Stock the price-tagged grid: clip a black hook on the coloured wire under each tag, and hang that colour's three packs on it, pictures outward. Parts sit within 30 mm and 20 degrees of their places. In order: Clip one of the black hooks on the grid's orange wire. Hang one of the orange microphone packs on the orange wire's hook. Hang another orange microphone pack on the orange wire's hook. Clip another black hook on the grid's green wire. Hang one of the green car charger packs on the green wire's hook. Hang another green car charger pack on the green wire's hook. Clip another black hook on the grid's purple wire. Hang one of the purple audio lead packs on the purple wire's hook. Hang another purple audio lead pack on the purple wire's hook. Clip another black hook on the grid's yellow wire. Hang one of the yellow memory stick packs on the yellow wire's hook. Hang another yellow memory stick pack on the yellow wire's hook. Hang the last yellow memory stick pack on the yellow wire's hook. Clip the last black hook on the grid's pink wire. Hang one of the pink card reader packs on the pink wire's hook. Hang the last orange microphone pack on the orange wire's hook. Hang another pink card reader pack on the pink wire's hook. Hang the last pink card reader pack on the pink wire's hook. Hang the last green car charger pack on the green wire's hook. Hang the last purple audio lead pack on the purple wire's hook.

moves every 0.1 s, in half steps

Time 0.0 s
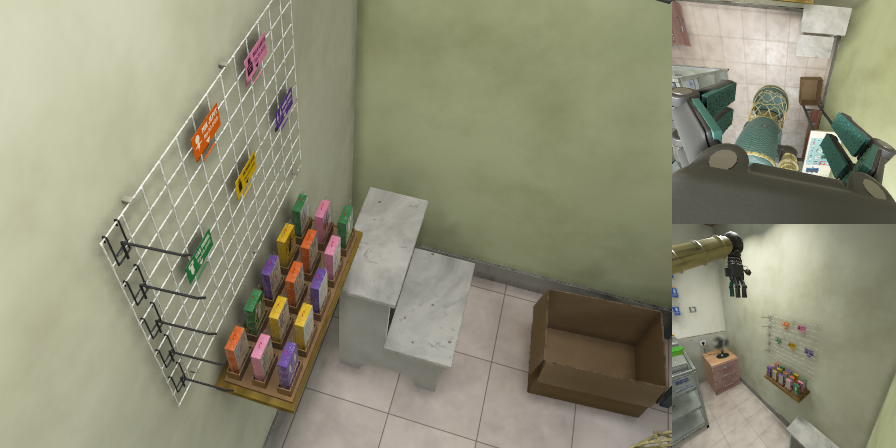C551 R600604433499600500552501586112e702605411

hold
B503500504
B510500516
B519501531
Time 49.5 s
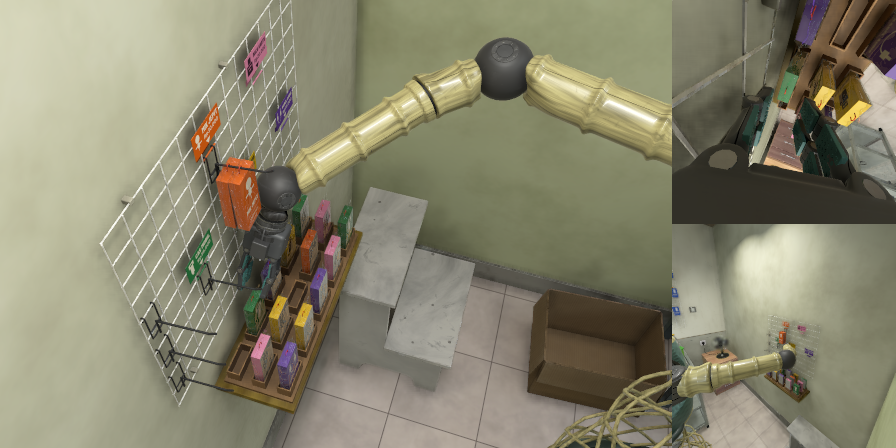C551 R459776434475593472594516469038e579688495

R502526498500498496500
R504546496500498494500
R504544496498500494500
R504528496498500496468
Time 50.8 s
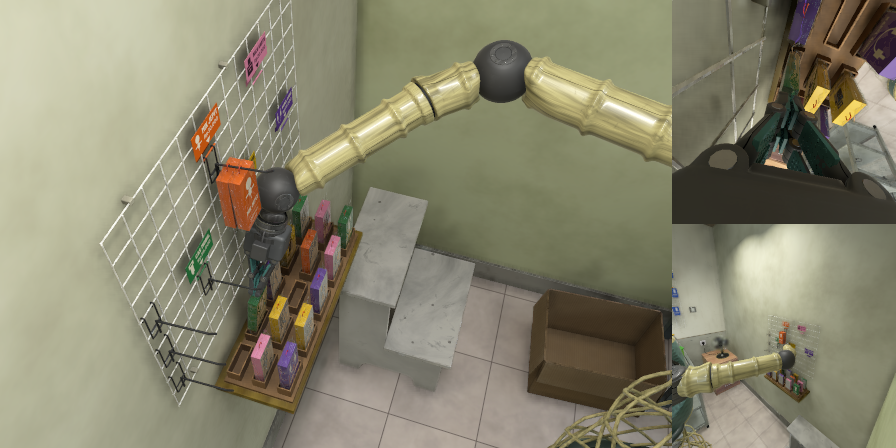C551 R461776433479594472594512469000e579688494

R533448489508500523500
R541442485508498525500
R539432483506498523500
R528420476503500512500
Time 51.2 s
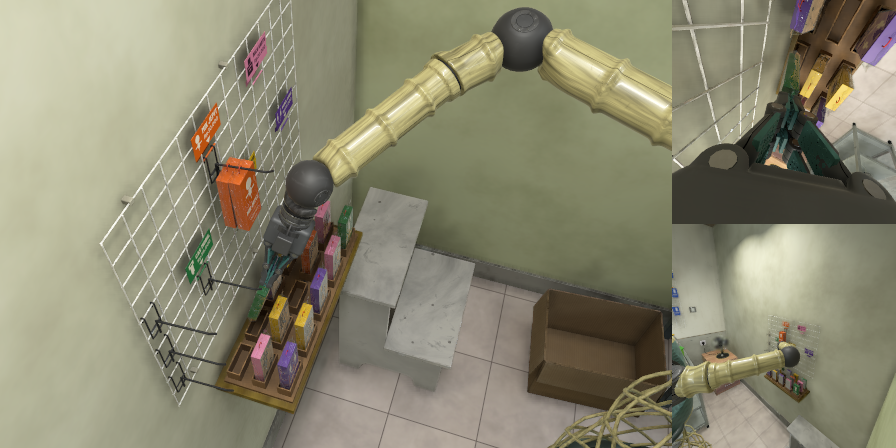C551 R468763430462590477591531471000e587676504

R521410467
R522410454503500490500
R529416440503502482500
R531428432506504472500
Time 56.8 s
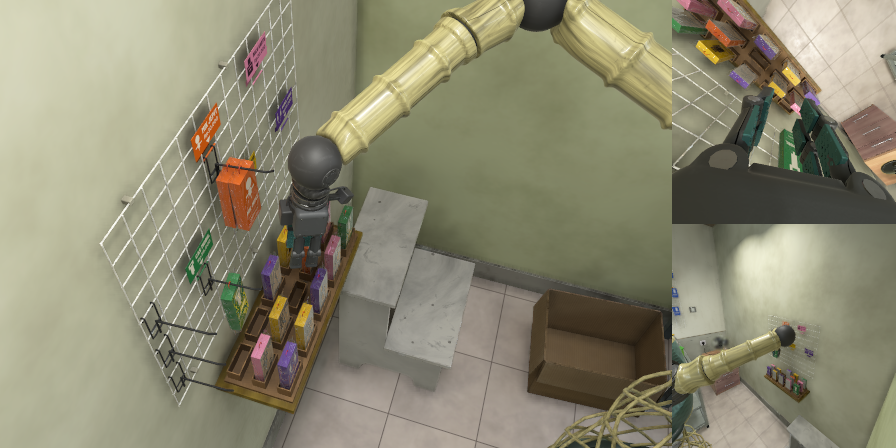C551 R485741430487599499511500401038e587650496

R515546593492578501500
R511548593492576503500
R507548595492578503500
R505546597492578503500
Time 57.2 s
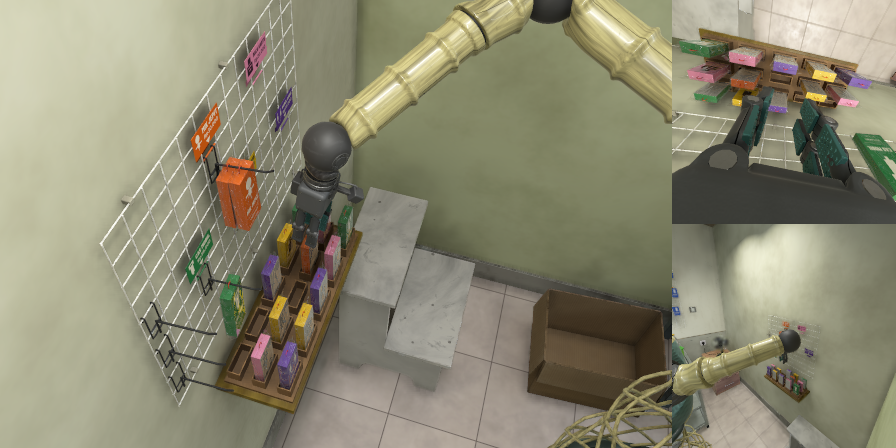C551 R488752451485599501453493412038e594652505

R503546594492576505500
R499546594489578507500e526526532
R497546596489578507500
R497546596490576505500
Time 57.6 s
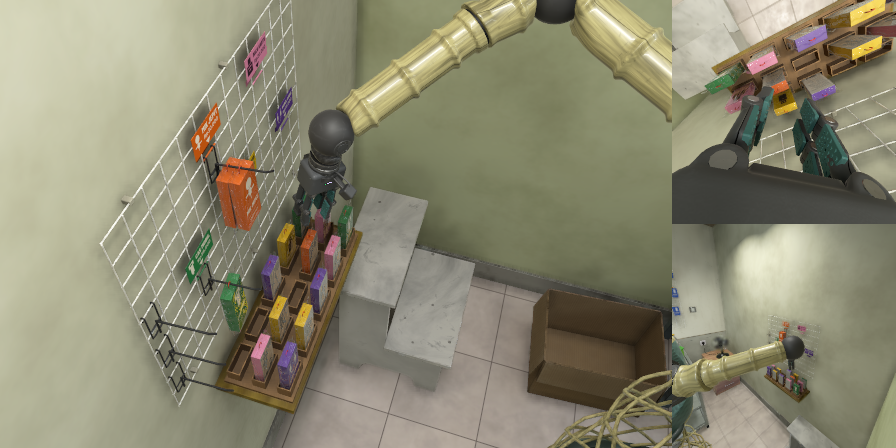C551 R488763473482598503412485454038e600658512

R493544594489576507500
R491544588489574507500
R488540583489570507500
R485534569491558507500
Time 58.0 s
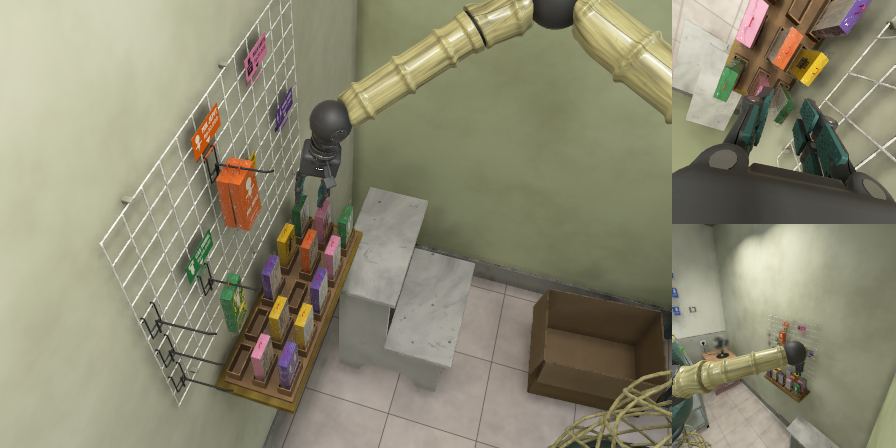C551 R485772493479598505403479510038e602663515

R482528549494542506500
R482518527496522504500
R485510511500508502500
hold
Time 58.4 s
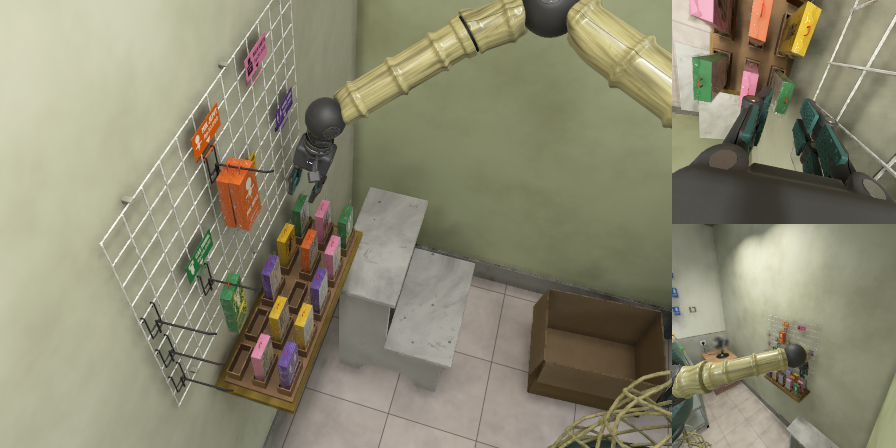C551 R482778501478597506408477531038e600667514

hold
hold
R500498498500500500500
R498504498500500498494
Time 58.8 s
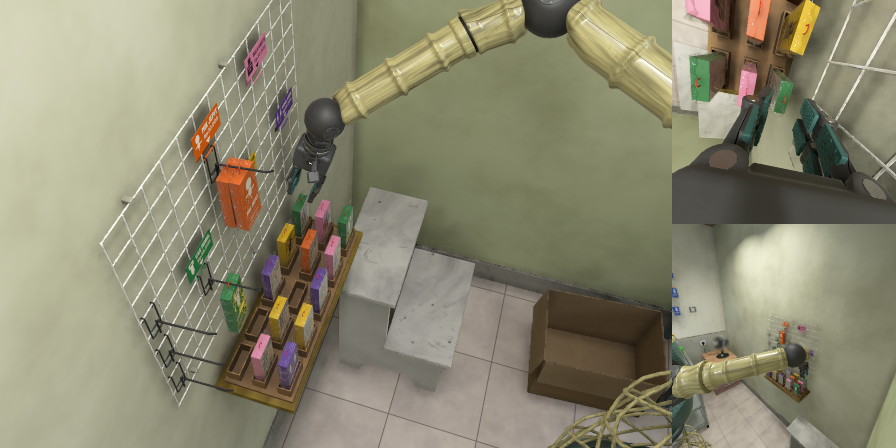C551 R482777501478597507408477531038e600667514

R500526498497500490500
R500546498495500484500
R498546498495500486500
R500528498497500490468
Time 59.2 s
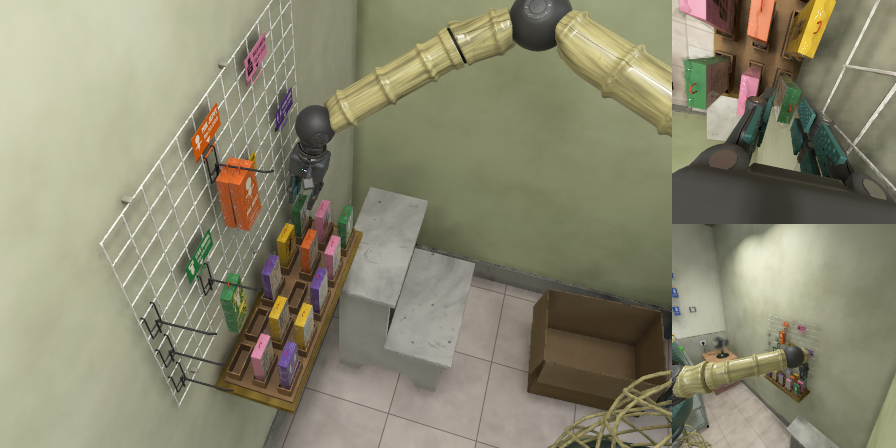C551 R481785501487599504406487531032e594672510

R502510498
hold
hold
R500496498
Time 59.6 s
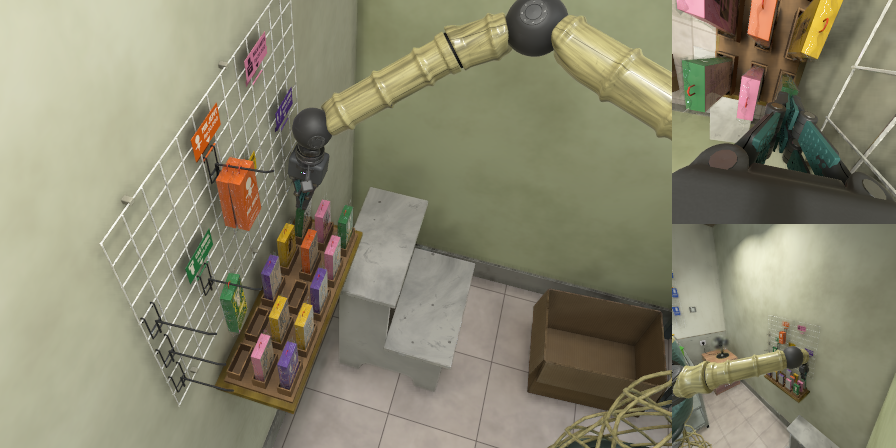C551 R482787501489599503406489531001e593674509

R500486500
R502472498
R504452496
R506436494
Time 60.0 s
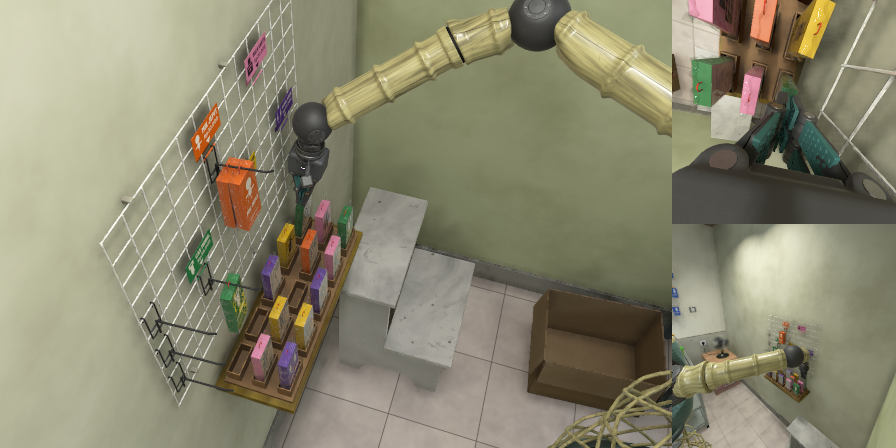C551 R482781501489599503406489531001e595670510

R507416489500496498500
R507400483502490498500
R510392473502480496500
R515392463504468494500
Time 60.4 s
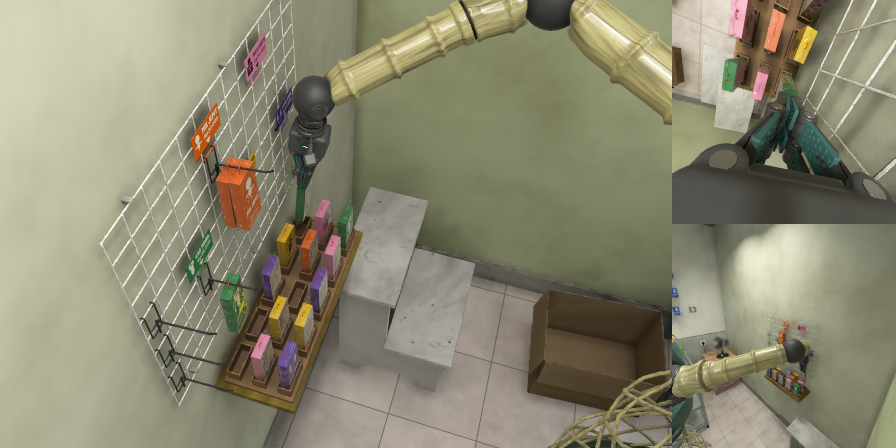C551 R483761497490599503403489523001e600660512

R520398449507450492500
R523406434507434490500
R528420422507426490500
R531430412507422489500e505472492
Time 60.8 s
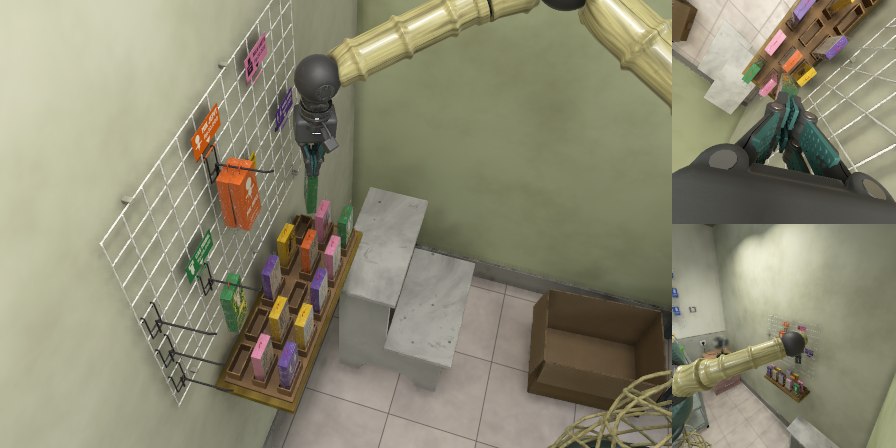C551 R488740484493600505403494477001e603650512

R532440402505420488500
R532452396505422488500
R533462390503422488500
R531468386503420488500
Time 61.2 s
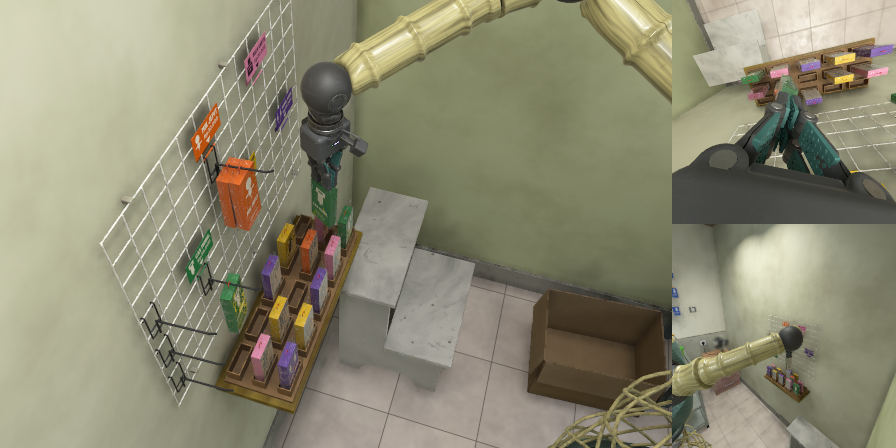C551 R495729462498600506432503427001e602644508

R529478386501420488500
R527484386501422488500
R523492385501424488500
R519496381499422486500
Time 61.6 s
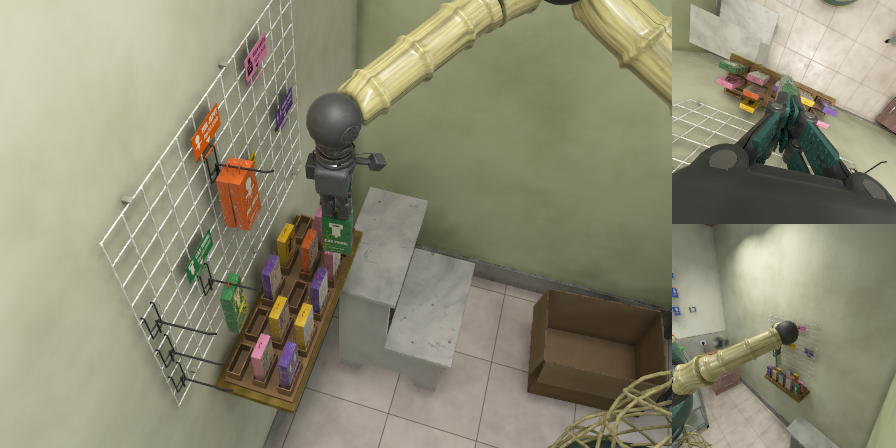C551 R501725437503600508486508401001e595641500

R511502383497422486500e448510448
R503506384497424488500e444516444
R491510387495424488500
R476514392495424488500
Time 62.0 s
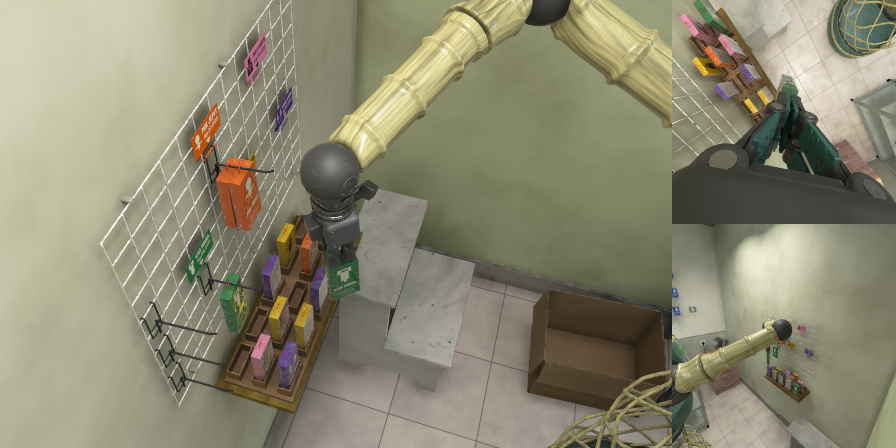C551 R502726415508599509538505408001e582643486

R453516410495426490500
R431516434493428489500
R418512468493434489500
R414508493493440491500
